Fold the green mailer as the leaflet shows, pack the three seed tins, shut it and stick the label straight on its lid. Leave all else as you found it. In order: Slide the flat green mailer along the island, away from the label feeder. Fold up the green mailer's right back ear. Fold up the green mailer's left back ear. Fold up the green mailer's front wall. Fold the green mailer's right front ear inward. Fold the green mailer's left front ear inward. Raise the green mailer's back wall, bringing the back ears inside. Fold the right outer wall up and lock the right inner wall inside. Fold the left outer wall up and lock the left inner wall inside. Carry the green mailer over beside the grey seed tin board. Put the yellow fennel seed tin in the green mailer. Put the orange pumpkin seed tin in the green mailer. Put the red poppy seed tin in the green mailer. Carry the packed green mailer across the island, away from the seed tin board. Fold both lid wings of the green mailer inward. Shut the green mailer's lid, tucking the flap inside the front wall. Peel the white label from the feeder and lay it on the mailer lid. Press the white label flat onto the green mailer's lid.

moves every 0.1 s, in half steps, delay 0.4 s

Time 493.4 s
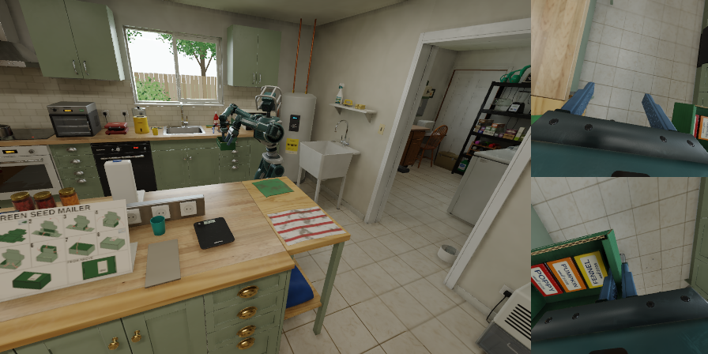C524 R403650784500600500465500594009e418583857 L428627683453587483465500594085e516588651

hold
B501499502
B504497507
B509494514
B514491521
B518488528
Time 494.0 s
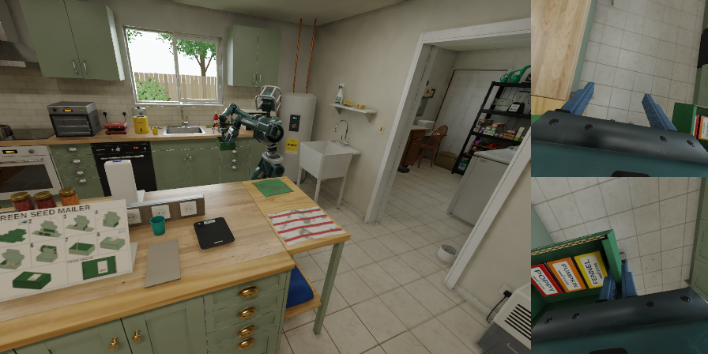C524 R403650784500600500465500594009e418583857 L428626683453587483465500594085e516588651

B521485534
B525482540
B529480546
B533478551
B536476557
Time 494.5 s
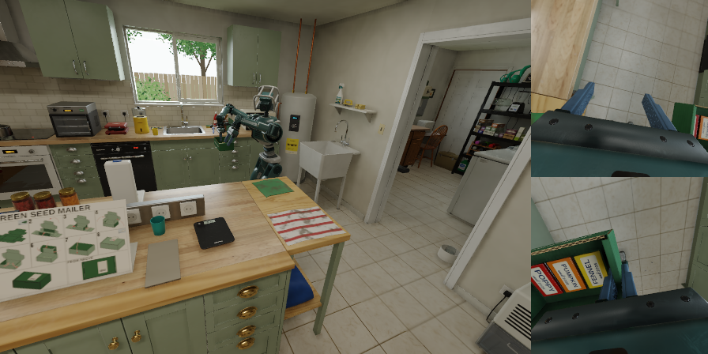C524 R394650777500600500457500590009e402583850 L428626678455587479457500590085e519588653

B539474561
B542473566
B545471570
B547470574
B550468578
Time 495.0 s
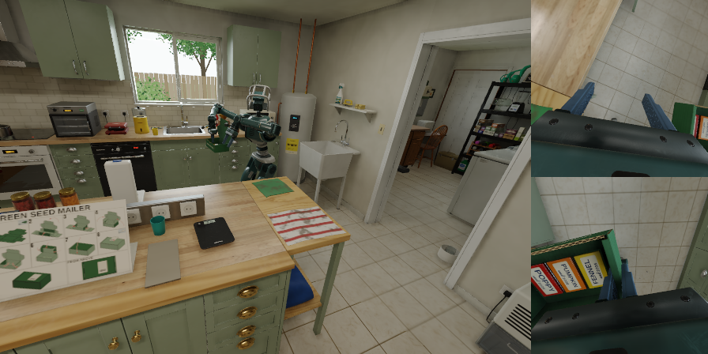C524 R378650759500600500442500581009e370583830 L429626668459587471442500581085e523588660

B551468579
B553467582
B554466583
B554466584
B555466586
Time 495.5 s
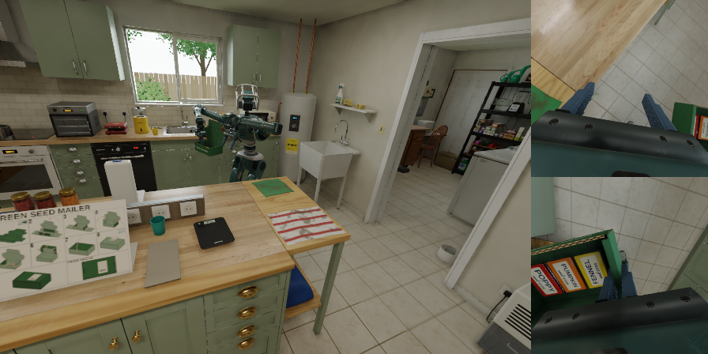C524 R359650722500600500420500560009e332583791 L435626651470586460420500560085e526588671

B555466585
B554466584
B554466583
B552467581
B551468579
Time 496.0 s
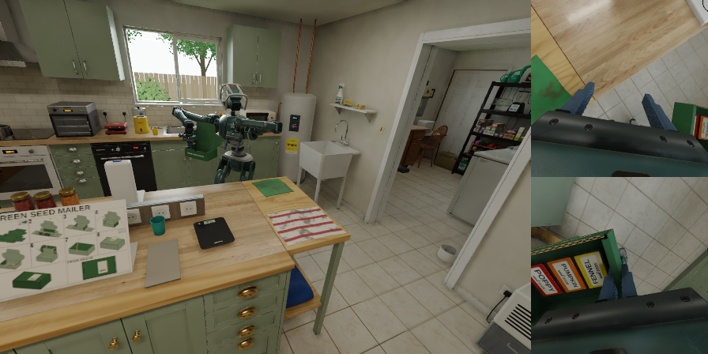C524 R351650680500600500405500532009e304583737 L446626636484587452405500531085e527588684

B549469577
B547470574
B545471571
B543472566
B540474562
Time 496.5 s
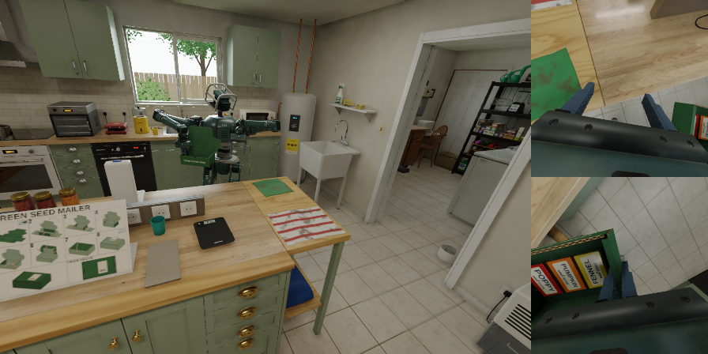C524 R356650642500600500400500505009e295583679 L459626626498587450400500504085e523588695

B535476556
B532478551
B529481546
B525483540
B521485533
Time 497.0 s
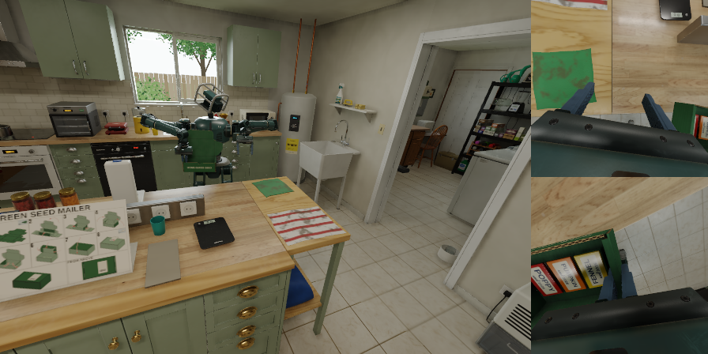C524 R370650608500600500403500477009e300583632 L474627620511587451403500477085e518588703

B517488527
B513491521
B508494514
B504496508
hold
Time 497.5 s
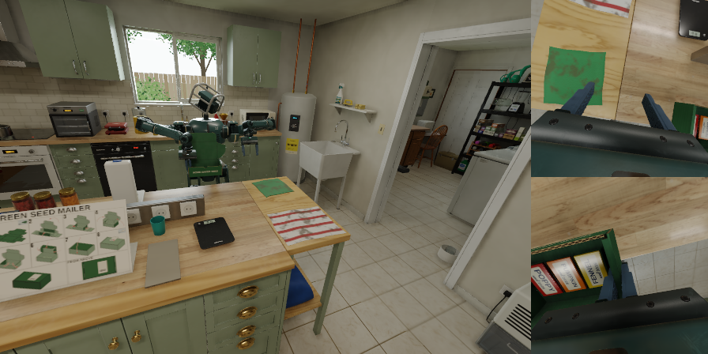C524 R381650593500600500406500465009e309583606 L482627619518587453407500464085e514588707

hold
hold
hold
hold
B501500500
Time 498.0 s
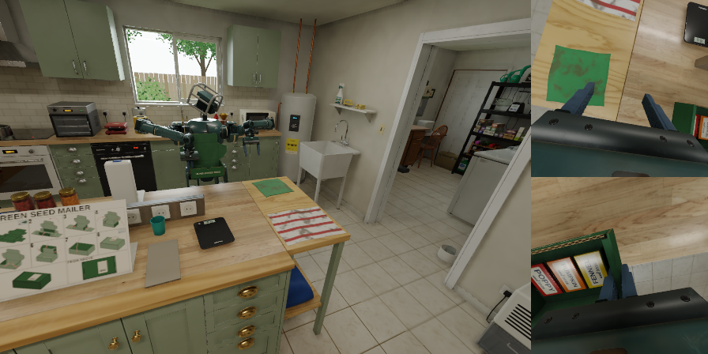C524 R384650589500600500408500461009e311583601 L484626619519587454408500461085e513588708

B510501499
B524503497
B535505496
B537505496
B527503497
hold
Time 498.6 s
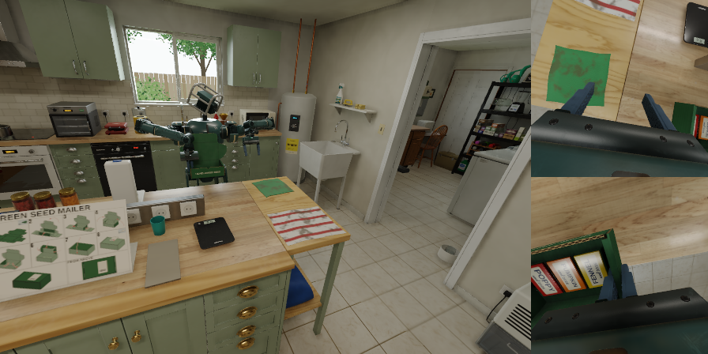C524 R385649588500600499408500461009e312583597 L485626617519586453408500461085e515588704

hold
hold
hold
hold
hold
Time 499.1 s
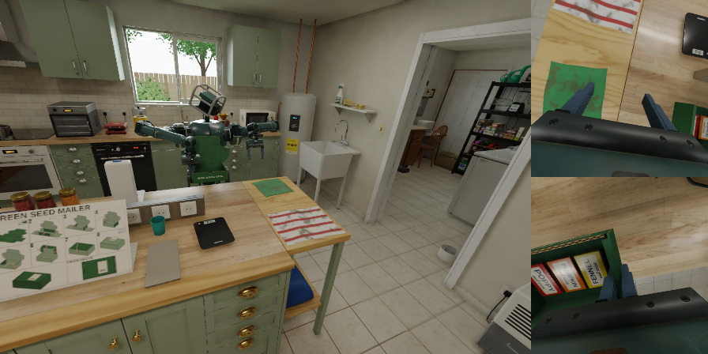C524 R390650576500600500407500462009e317583588 L491627604519587454407500462085e521588693

hold
R512520521
R527546538
R529564541
R524568535
